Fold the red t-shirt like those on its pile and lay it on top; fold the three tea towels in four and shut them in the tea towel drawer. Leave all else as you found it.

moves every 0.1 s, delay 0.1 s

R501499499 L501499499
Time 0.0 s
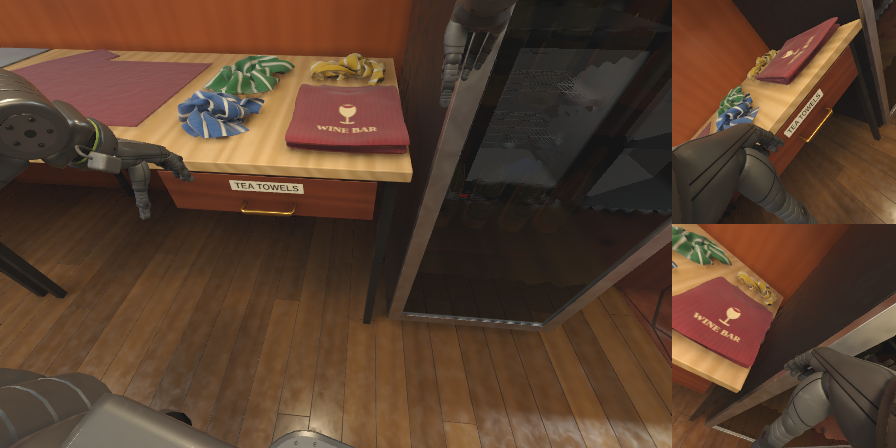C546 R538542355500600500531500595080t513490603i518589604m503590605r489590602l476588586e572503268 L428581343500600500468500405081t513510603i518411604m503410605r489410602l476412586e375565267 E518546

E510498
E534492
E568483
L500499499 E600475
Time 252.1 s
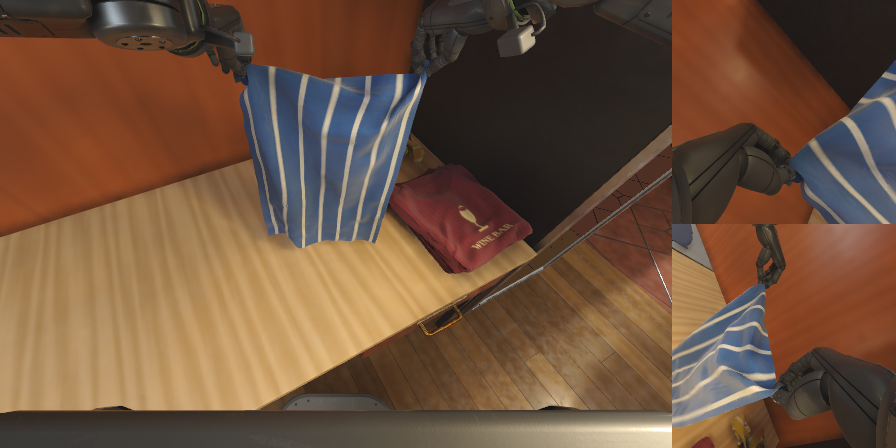C555 R533557359499595530422481559000t514539602i518550606m506545604r489542602l477543592e607536285 L463557358499594535490534407000t514462602i519452606m507457604r489460602l477458592e398514279 E500554

R500478498e499477502 L500478498e500477502
Le500486502
hold
hold
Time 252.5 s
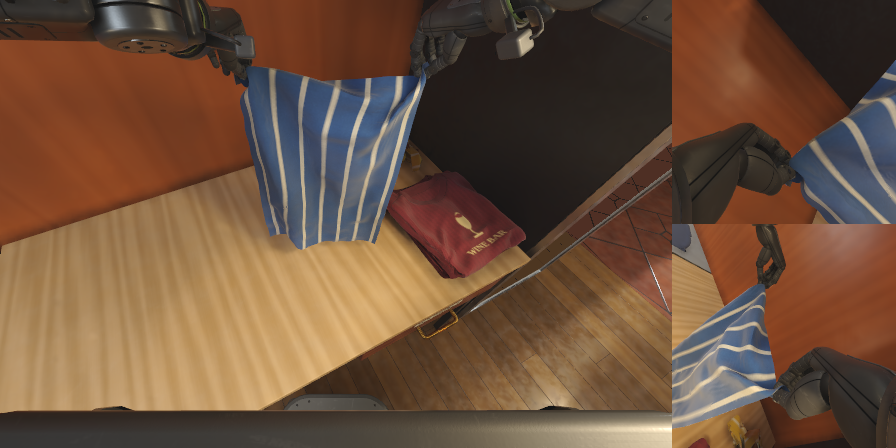C555 R533558359499595530422481559000t514539602i518550606m506545604r489542602l477543592e607536285 L463558358499594535490534407000t514462602i519452606m507457604r489460602l477458592e398514280 E500554

hold
hold
B500501500
B499505503
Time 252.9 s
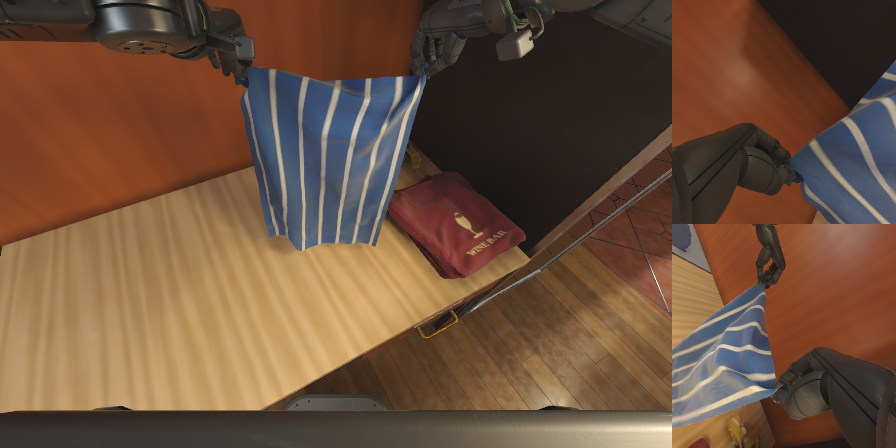C555 R533558358499595530422481559000t514539602i518550606m506545604r489542602l477543592e607536285 L463558358499594535490534407000t514462602i519452606m507457604r489460602l477458592e398513279 E500554

R499499499 L499499499 B497513509
R497499499500500499500 B494522515
R493498498 B492531520
B490539525
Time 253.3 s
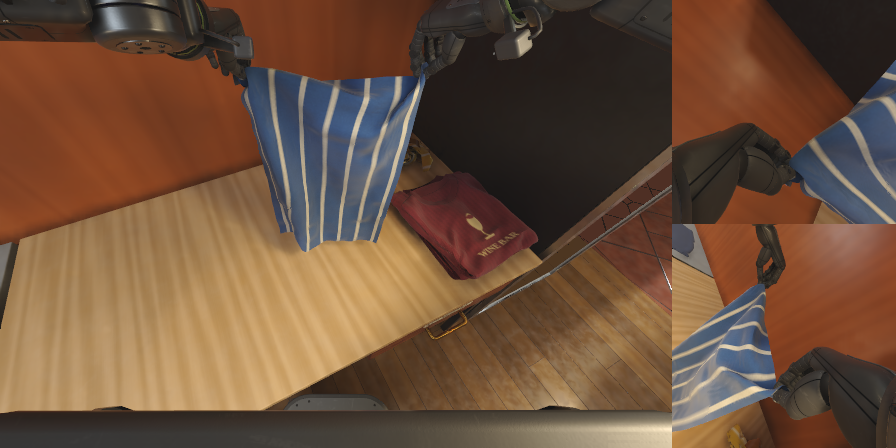C555 R532558358499595530422481559000t514539602i518550606m506545604r489542602l477543592e607535284 L462558358499594534490534407000t514462602i519452606m507457604r489460602l477458592e397513280 E500554

B488546529
B486551533
B484556536
B483560539
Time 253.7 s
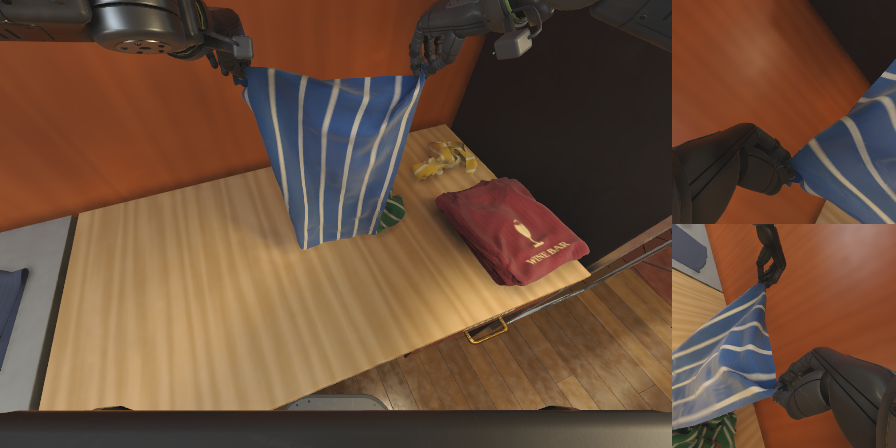C555 R532558358500595530422481559000t514539602i518550606m506545604r489542602l477543592e611535284 L462558358499594535490534407000t514462602i519452606m507457604r489460602l477458592e401513281 E500554

B482562540
B482564541
B482564542
B483563541
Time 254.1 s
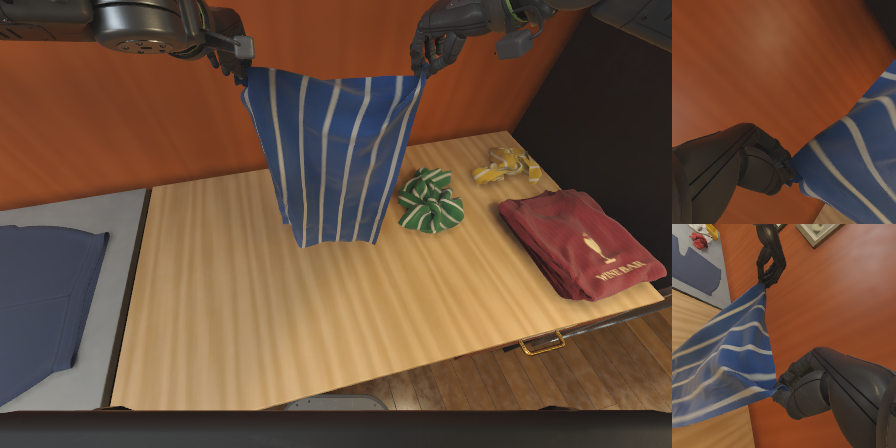C555 R533558358500595530422481559000t514539602i518550606m506545604r489542602l477543592e612535284 L463558358499594535490534407000t514462602i519452606m507457604r489460602l477458592e402513282 E500554

B483560539
B484557537
L503499498500500500500 B485552534
B487546530
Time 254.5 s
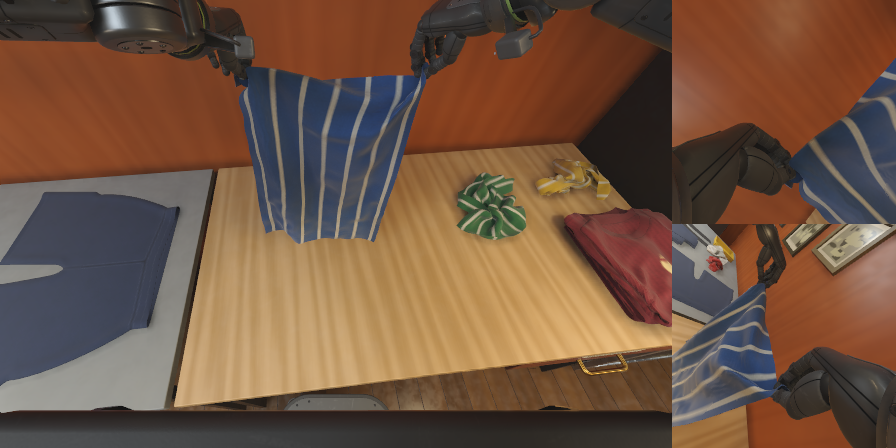C555 R533558358500595530422481559000t514539602i518550606m506545604r489542602l477543592e612535284 L463558358500594535490534407000t514462602i519452606m507458604r489460602l477458592e402513281 E500554

B490539526
B492532521
B494524516
B496515510
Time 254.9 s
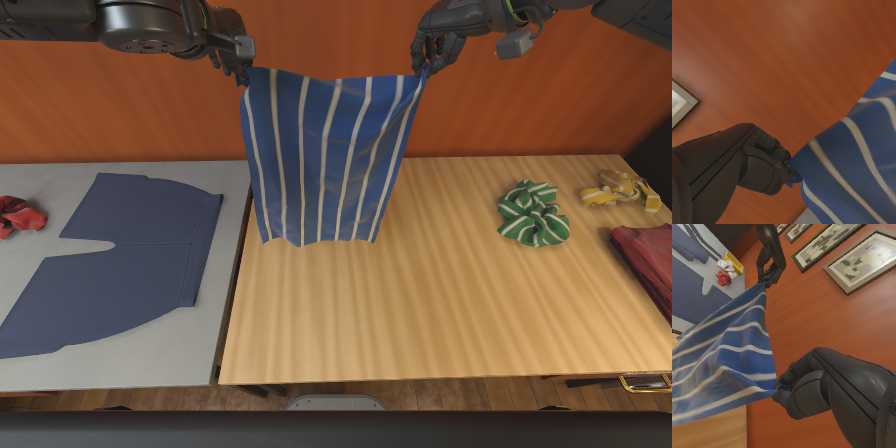C555 R533558359500595530421482559000t514539602i518550606m506545604r489542602l477543592e611535285 L463558359500594534490534407000t515462602i519452606m507458604r489460602l477458592e401513281 E500554

B498507504
hold
hold
hold
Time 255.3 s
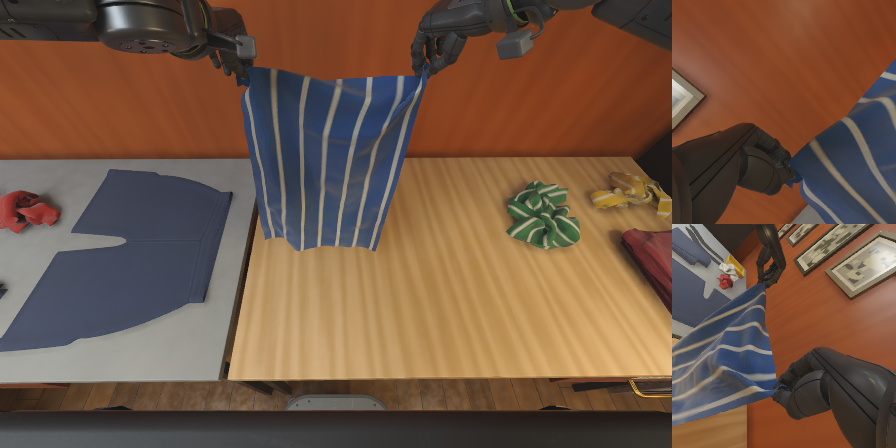C555 R533558359500595530422481559000t514539602i518550606m506545604r489542602l477543592e608536285 L463558359500594534490534407000t515462602i519452606m507458604r489460602l477458592e398513280 E500554

hold
hold
hold
hold
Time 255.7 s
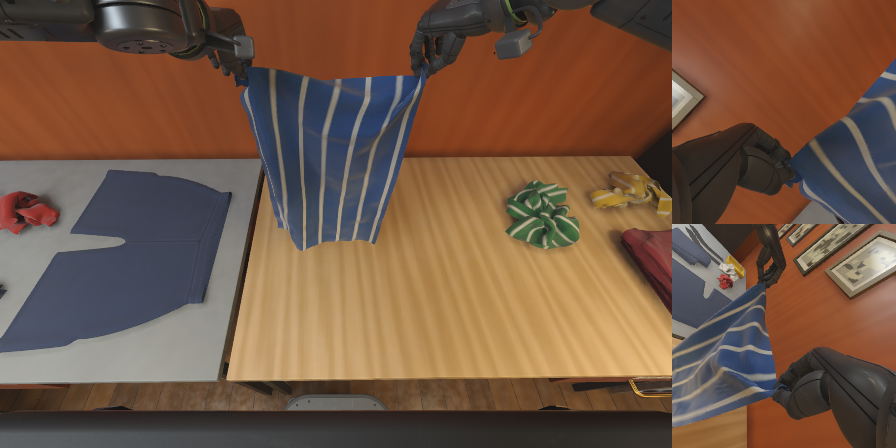C555 R533558359500595530422481559000t514539602i518550606m506545604r489542602l477543592e607535285 L463558358500594534490534407000t515462602i519452606m507458604r489460602l477458592e398513279 E500554

hold
hold
hold
hold
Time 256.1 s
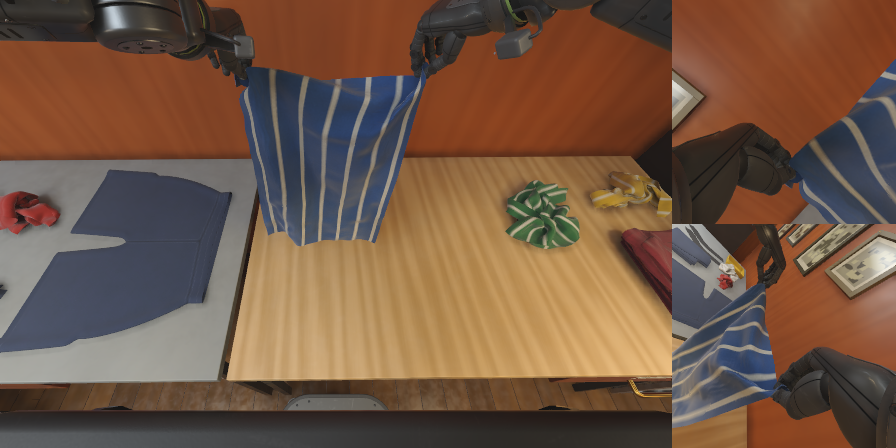C555 R533558359500595530422481559000t514539602i518550606m506545604r489542602l477543592e607535285 L463558358500594534490534407000t515462602i519452606m507458604r489460602l477458592e397513280 E500554

hold
hold
hold
hold
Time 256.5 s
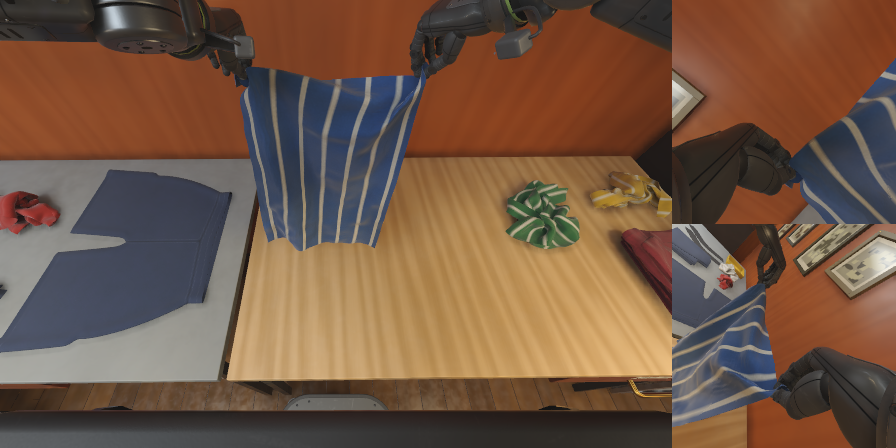C555 R533558359500595530422481559000t514539602i518550606m506545604r489542602l477543592e607535285 L463558358500594534490534407000t515462602i519452606m507458604r489460602l477458592e398513280 E500554

hold
hold
hold
hold
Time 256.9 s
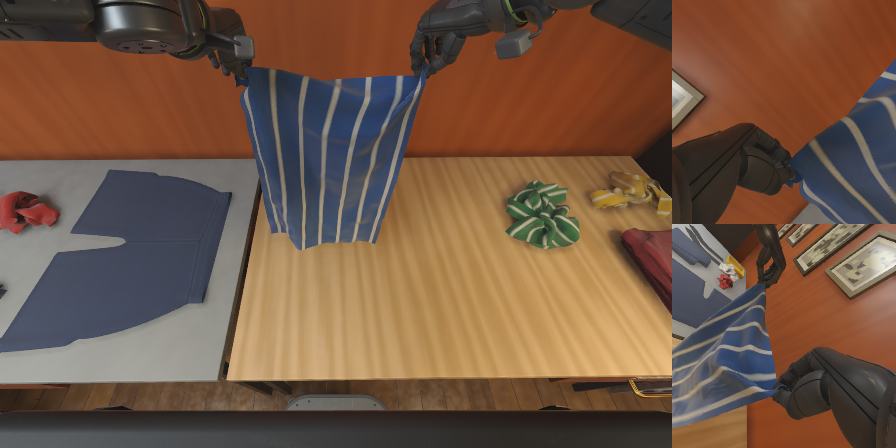C555 R533558359500595530422481559000t514539602i518550606m506545604r489542602l477543592e607535285 L463558358500594534490534407000t515462602i519452606m507458604r489460602l477458592e398513280 E500554

hold
hold
hold
hold
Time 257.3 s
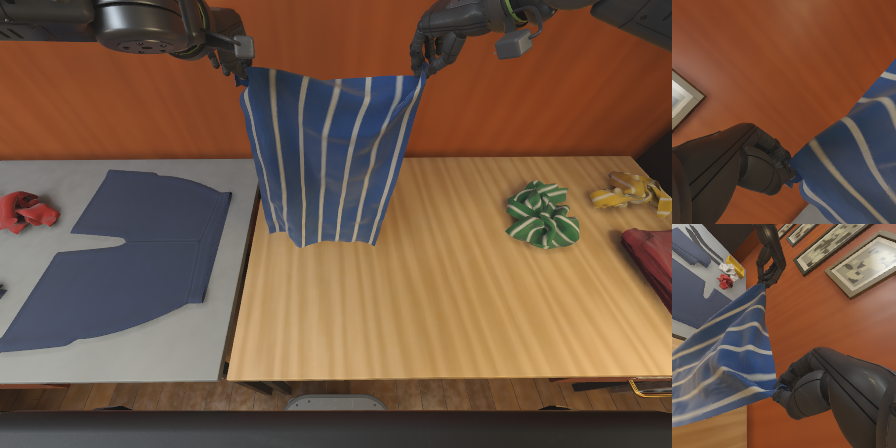C555 R533558359500595530422481559000t514539602i518550606m506545604r489542602l477543592e607535285 L463558358500594534490534407000t515462602i519452606m507458604r489460602l477458592e398513280 E500554

hold
hold
hold
hold
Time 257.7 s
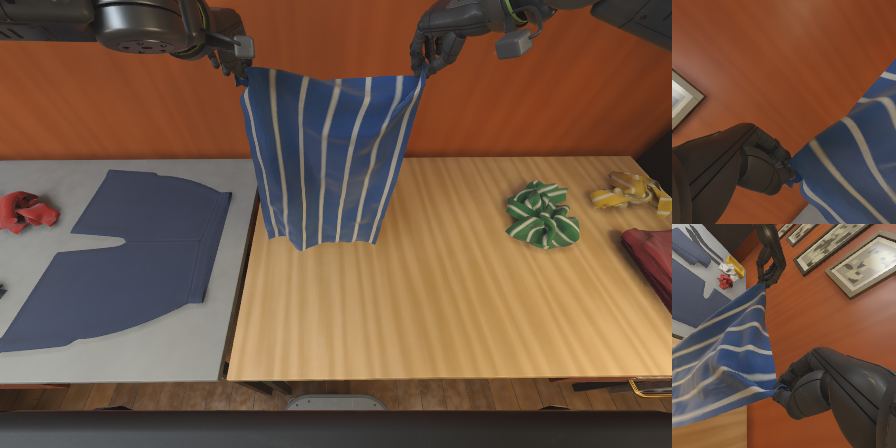C555 R533558359500595530422481559000t514539602i518550606m506545604r489542602l477543592e607535285 L463558358500594534490534407000t515462602i519452606m507458604r489460602l477458592e398513280 E500554

R500499497 L500500499
R501500495 L501500500500501500500
R502500492499500500500 L502501502500503501500
R504501489 L504501503500505502500
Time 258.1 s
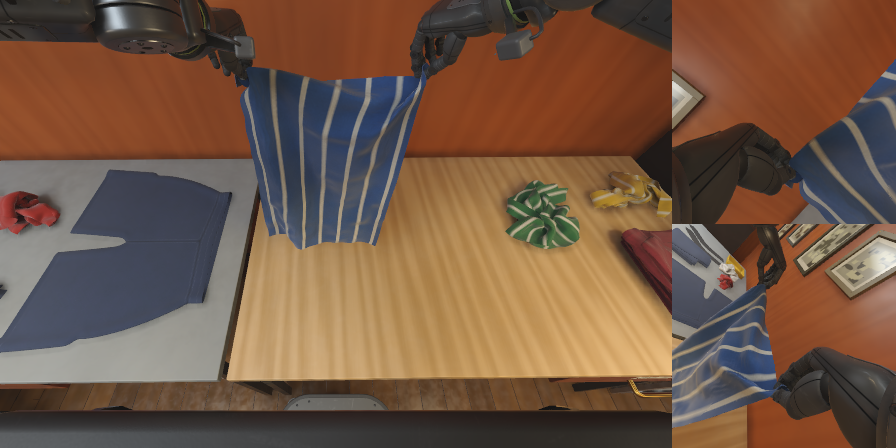C555 R533558358500595530422481559000t514539602i518550606m506545604r489542602l477543592e607535285 L463558359500594534490534407000t515462602i519452606m507458604r489460602l477458592e398514280 E500554

R506502485498501500500 L506502505500507502500
R507503481497501500500 L508503507500508503500
R508504477497501500500 L511504510500510503500
R508505474496501500500 L514504512500512504500
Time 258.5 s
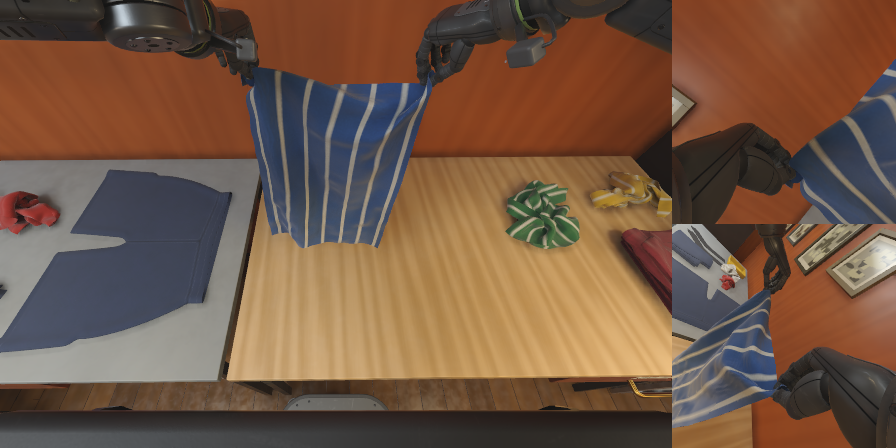C555 R535559353500596528422483560000t514539602i518550606m506545604r489542602l477543592e610536283 L465559361500594534482533408000t515462602i519452606m507458604r489460602l477458592e398514281 E500554

R508506470496501500500 L517505514500514504500
R508506467495501500500 L519506515500516505500t505465475
R507506466495501500500 L521506516500516505500
R505507465495501500500 L523506516500517505500e519501517
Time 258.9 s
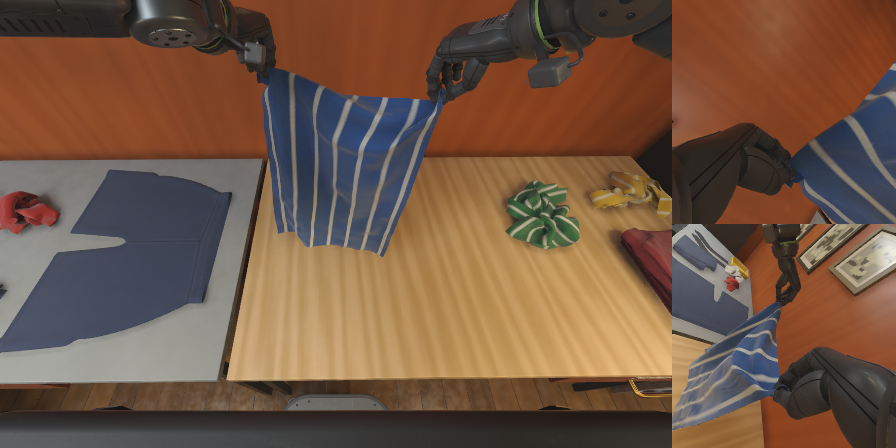C555 R537561344500597524423485562000t514539602i518550606m506545604r489542602l477543592e614538278 L470561366500594533466531411000t515462602i519451606m507457604r489460602l477458592e401515285 E500554

R504507466495502500500 L525506515500517505500
R502507466494502500500 L527507514500517505500
R501507467494502500500 L529507513500517505500
R499507468494501500500e506500488 L530507513500517505500
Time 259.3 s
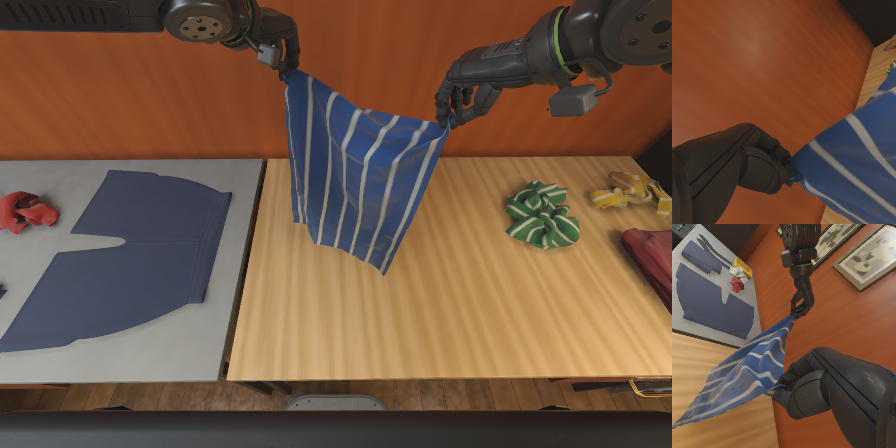C555 R539564334500598518424488564000t514539602i518550606m506545604r489542602l477543592e617539272 L478564371500595533448528419000t515461603i519451606m507457604r489460602l477458592e407515290 E500554

R498506470495501500500 L531507512500517505500
R497506470495501500500 L532507511500517505500
R495507471495501500500 L533506509500517505500
R494507472494501500500 L535506508500517505500
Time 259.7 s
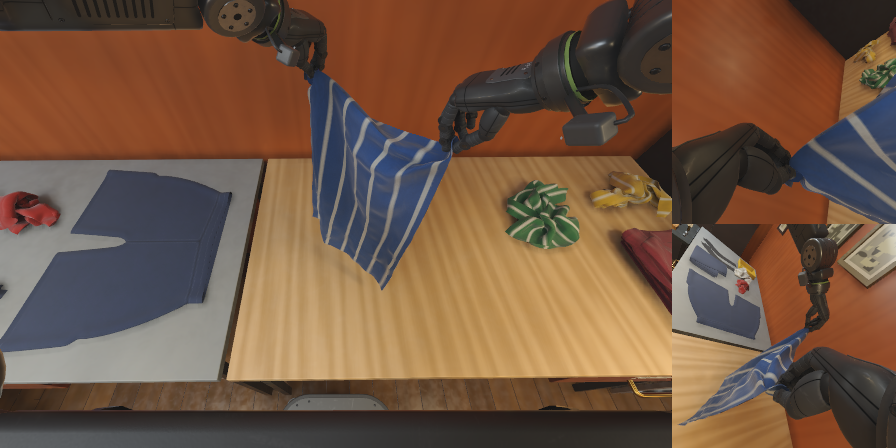C555 R538566324500599513425492566000t514539602i518550606m506545604r489542602l477543592e619540268 L489566375501595532432524430000t515461603i519451606m507457604r489460602l477458592e415518297 E500554

R493507474494502500500 L536506507500516505500e529516520
R492507475495502500500 L537507506500516505500e531518520
R490507477495502500500 L537507505500517506500e532519519
R490506478495501501500 L538507503500517506500
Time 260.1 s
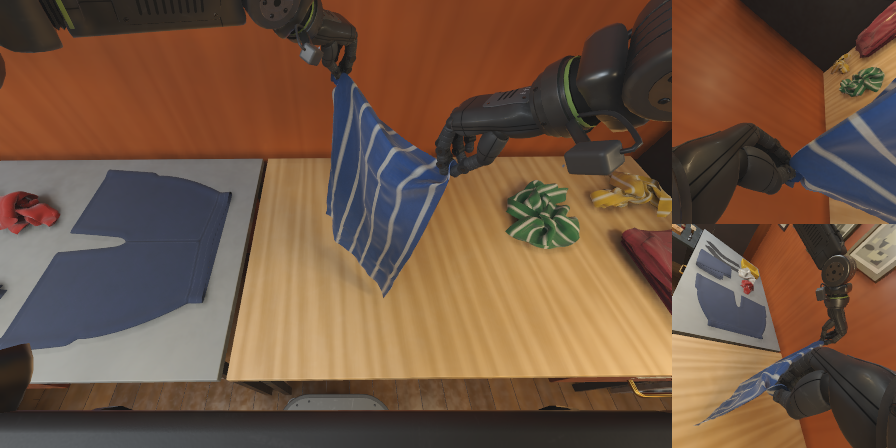C555 R536568316501600507426496568000t514539602i518550606m506545604r489542602l477543592e620540266 L500568378500595531420519444000t515461602i519451606m507457604r489460602l477458592e423523303 E500554

R489506479495501500500 L539507501500517505500
R488507481495501500500 L540507500500517505500
R488507483495501500500 L538507498500516505500
R488506485495501500500 L536506497500515504500
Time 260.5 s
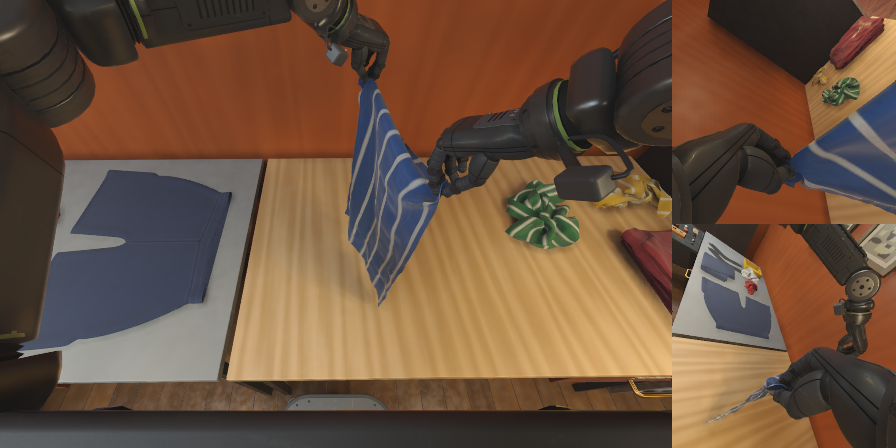C555 R533571310500600502427499569000t514539602i518550606m506545604r489542602l477543592e619539267 L513571379500595530409513460000t515461602i519451606m507457604r489460602l477458592e434529308 E500554

R489505488495501500500 L532505496500513504500
R490504490496501501500 L527504496500511503500
R491503492497501501500 L522504495500509503500
R493503493 L517503496500508502500
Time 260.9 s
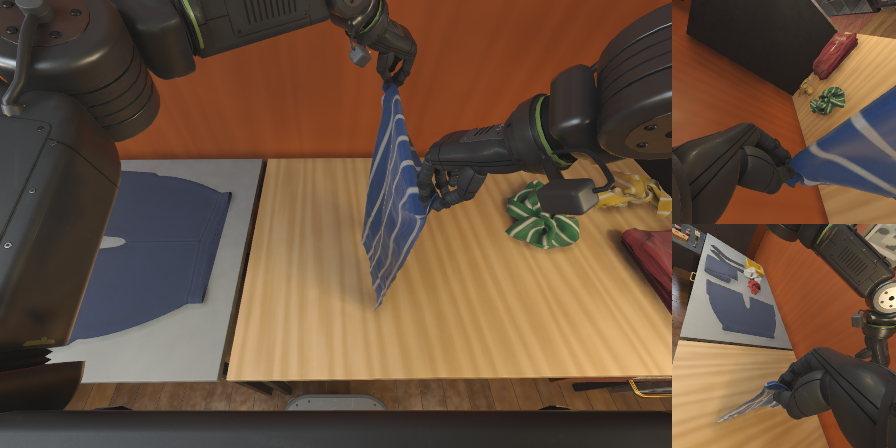C555 R530573306500600497428502570000t514539602i518550606m506545604r489542602l477543592e618538269 L523573378500595530404508473000t515461602i519451606m507457604r489460602l477458592e445535311 E500554

R495502495 L512502496
R496501496499500500500 L508500497500504501500
hold
hold
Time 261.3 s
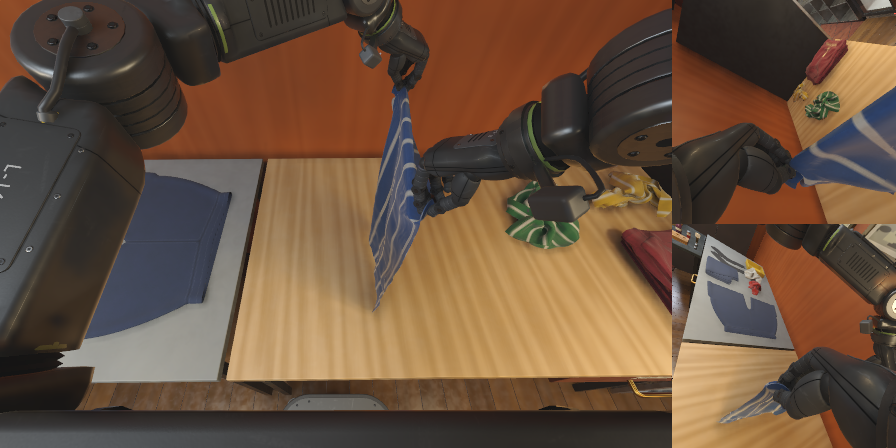C555 R528574305500600496428503570000t514539602i518550606m506545604r489542602l477543592e617538271 L528574378500596529402506479000t515461602i519451606m507457604r489460602l477458592e450537311 E500554

hold
hold
hold
hold
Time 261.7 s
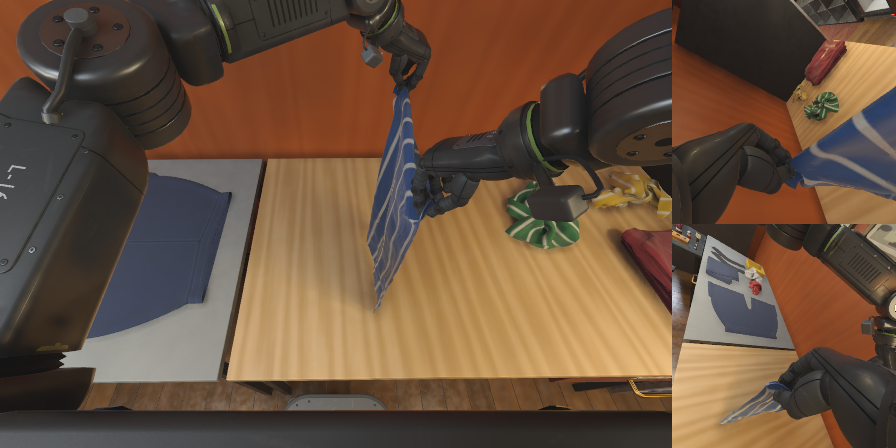C555 R528574305500600495428503570000t514539602i518550606m506545604r489542602l477543592e617538271 L528574378500596529402506480000t515461602i519451606m507457604r489460602l477458592e451537311 E500554

L498499498
L497499498
hold
hold
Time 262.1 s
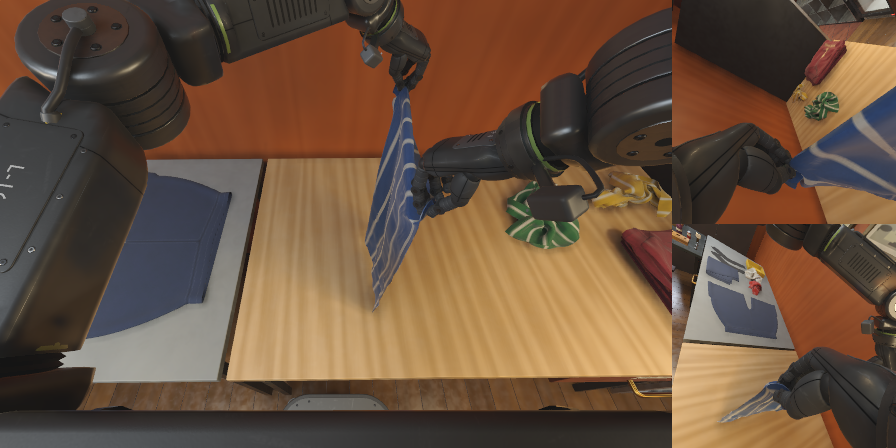C555 R528574305500600495428503570000t514539602i518550606m506545604r489542602l477543592e617538271 L528574378500596529402506480000t515461602i519451606m507457604r489460602l477458592e451537311 E500554

hold
hold
hold
hold
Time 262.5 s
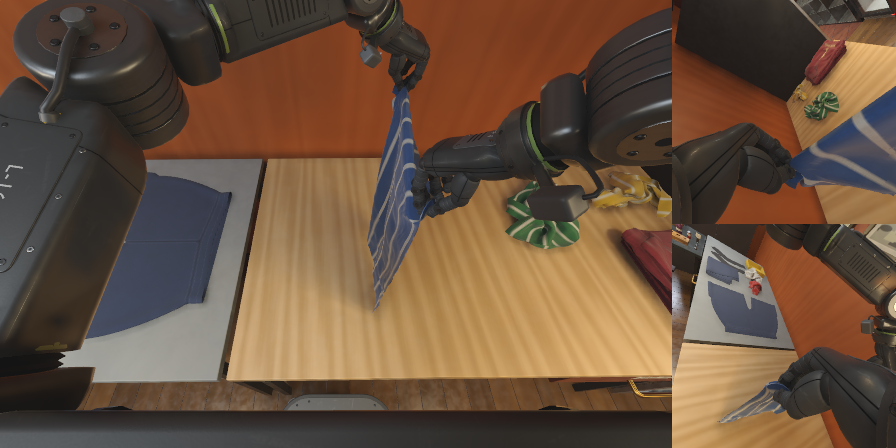C555 R528574305500600495428503570000t514539602i518550606m506545604r489542602l477543592e617538271 L528573378500596529402506480000t515461602i519451606m507457604r489460602l477458592e450537311 E500554

hold
hold
hold
hold
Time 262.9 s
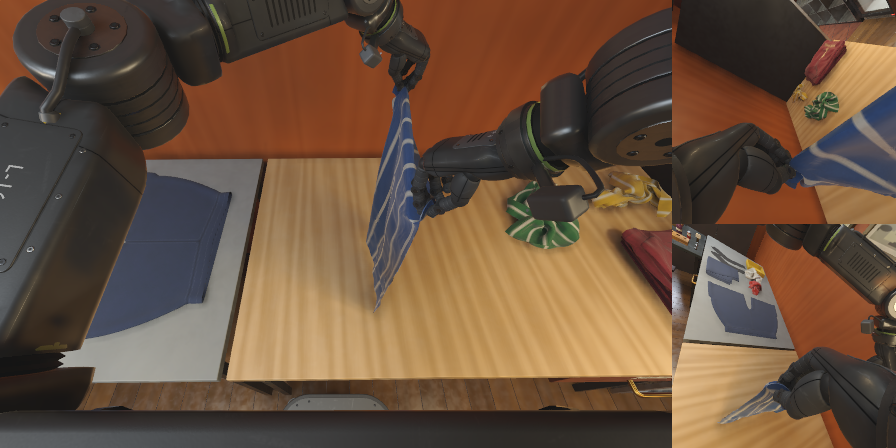C555 R528574305500600495428503570000t514539602i518550606m506545604r489542602l477543592e617538271 L528574378500596529402506480000t515461602i519451606m507457604r489460602l477458592e450537311 E500554

hold
hold
hold
hold
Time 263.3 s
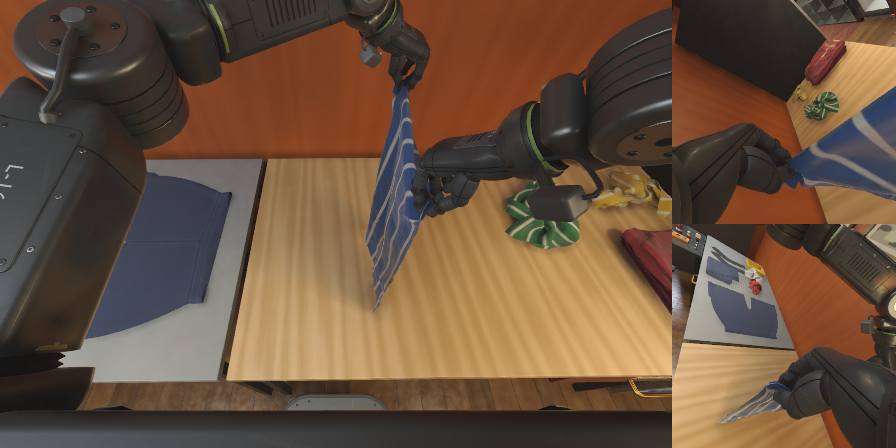C555 R528574305500600495428503570000t514539602i518550606m506545604r489542602l477543592e617538271 L528574378500596529402506480000t515461602i519451606m507457604r489460602l477458592e450537311 E500554

R498500499 L498500499
R497501499 L497501499
R495502499 L495502498e499499500
R493504498 L493503498
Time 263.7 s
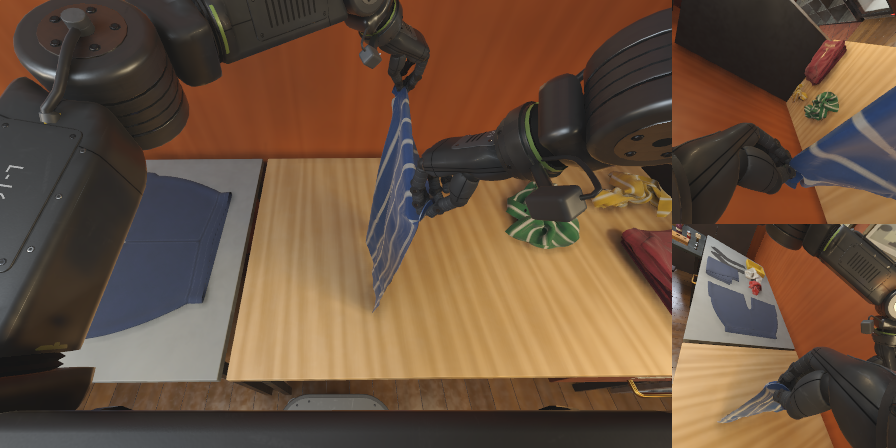C555 R528574305499600495428503570000t514539602i518550606m506545604r489542602l477543592e617538271 L528574378500596529402506480000t515461602i519451606m507457604r489460602l477458592e450537311 E500554

R491506498 L491505498
R488507498e493495510 L489507498
R486509499 L486509498
R483510499500501499500 L484511498
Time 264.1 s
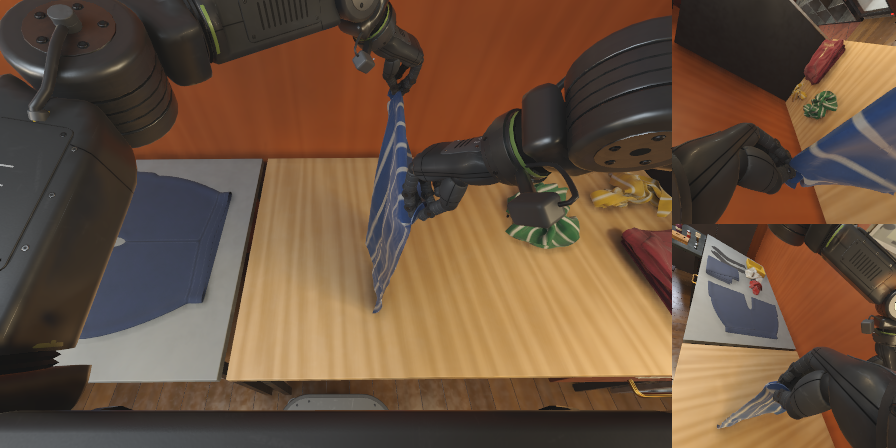C555 R525576305500600495428503570000t514539602i518550606m506545604r489542602l477543592e616537273 L525576377500596530402506480000t515461602i519451606m507457604r489460602l477458592e448537311 E500554

R480513499 L481513498500500499500
R477514499 L478515498
R474516499500499500500 L475516498
R472517498 L473517497500499500500
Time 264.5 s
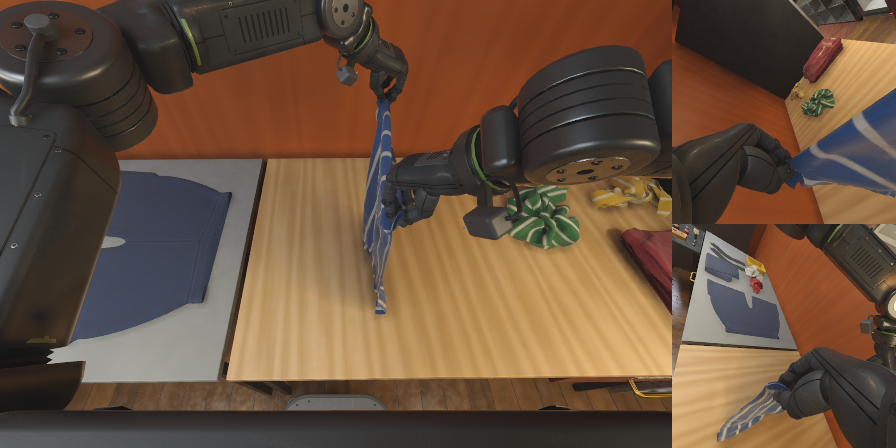C555 R519580305501600495429504570000t514540602i518550606m506545604r489542602l477543592e611535279 L520580377500595530402507480000t515461602i519451606m507457604r489460602l477458592e442538312 E500554

R470518497501498500500 L471518497
R469519496502498500500 L469518497500498499500e473505497
R469519495503498500500 L468518497500498499500
R469519495503498501500e468500527 L467518497500498499500
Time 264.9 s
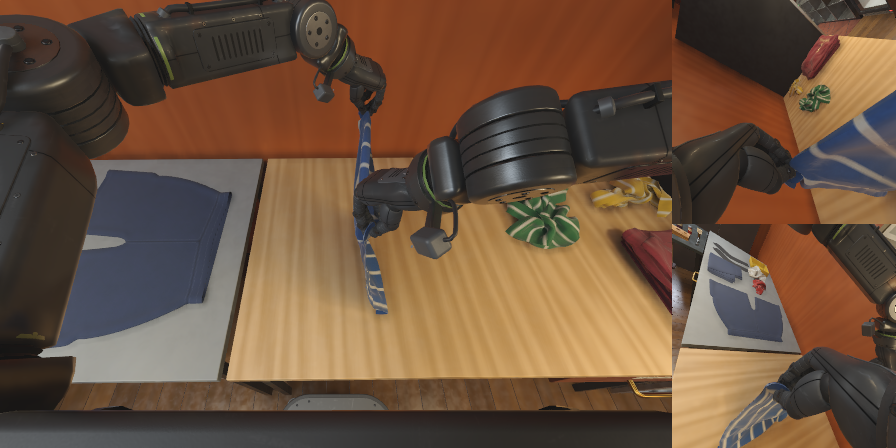C555 R510586305501600496428504569000t514539602i518550606m506545604r489542602l477543592e604535288 L511586377500595530403507478000t515461602i519451606m507457604r489460602l477458592e434540311 E500554

R468519495503498501500e467502527 L468518497500498499500
R468519495503498501500 L468519497
R469519496502497500500 L469518497500498500500
R469518497 L469518498499498500500
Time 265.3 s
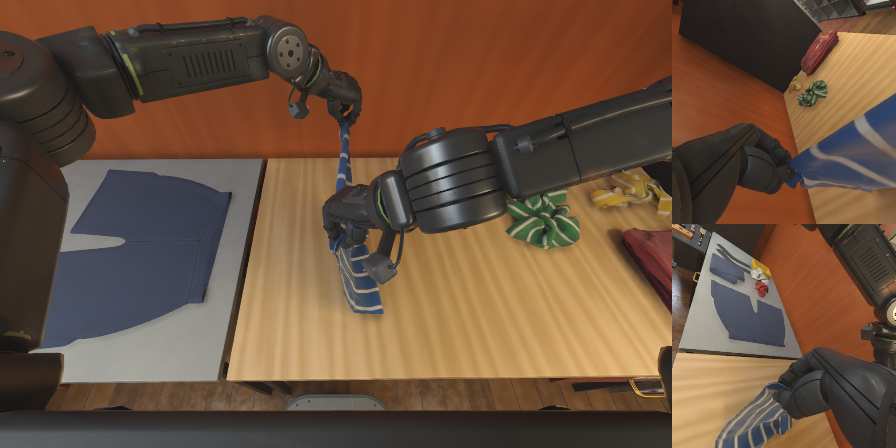C555 R501592304501600499426501567000t514539602i518550606m506545604r489542602l477543592e593535297 L501592377501595530403508476000t515461602i519451606m507457604r489460602l477458592e425542310 E500554

R470518497501497500500 L469518498
R470518497500497501500 L470518498
R470518497500497501500 L470517498499499500500
R470518497500497500500 L470517498e481512493
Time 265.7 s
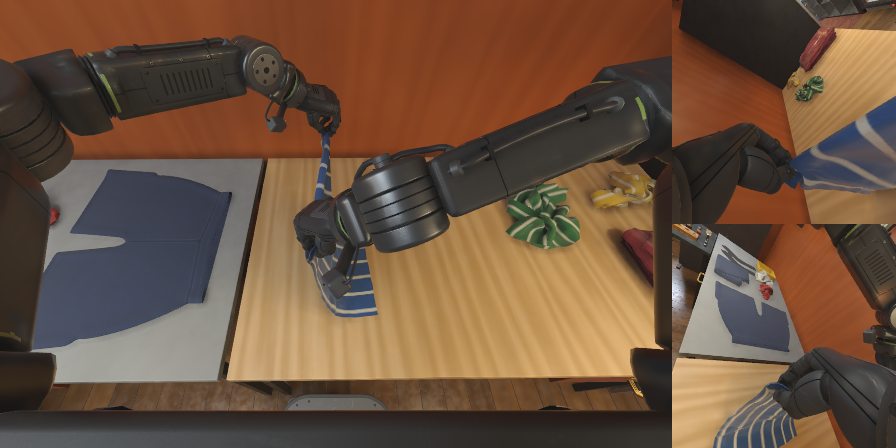C555 R491598303501600499424501565000t514539602i518550606m506545604r489542602l477543592e582538305 L491598376500596529404508474000t515461602i519451606m507457604r489460602l477458592e417546308 E500554

R470518497500497500500 L470518498499499500500e483509493
R470518498501497500500 L470517498499499500500e483512493
R470518498500497501500 L470518498499499500500e484514493
R471518498500497501500 L470518498499499500500e484513492
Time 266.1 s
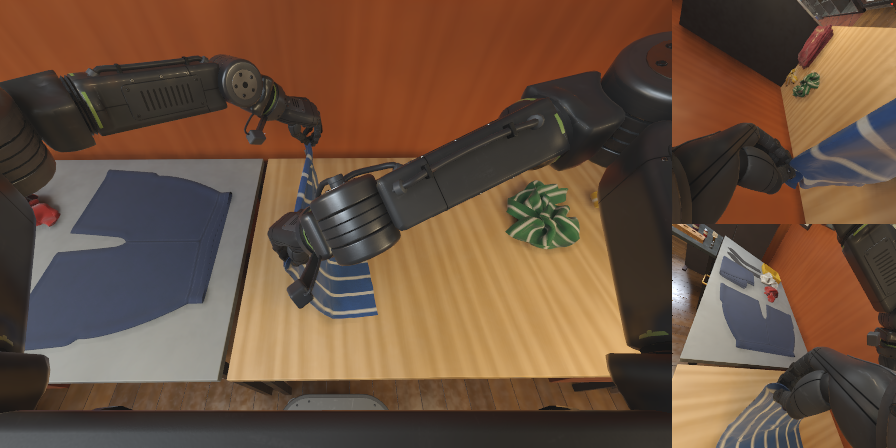C555 R481604303501600500422501563000t514540602i518550606m506545604r489542602l477543592e571543310 L482604376500596528404508473000t515461602i519451606m507457604r489460602l477458592e411549305 E500554

R471518498500497501500 L471517498499499500500
R471518497500497500500 L471517498499499500500
R471517498501497500500e469512505 L471517498499499500500
R472517498500497500500e469511503 L471517498499499500500
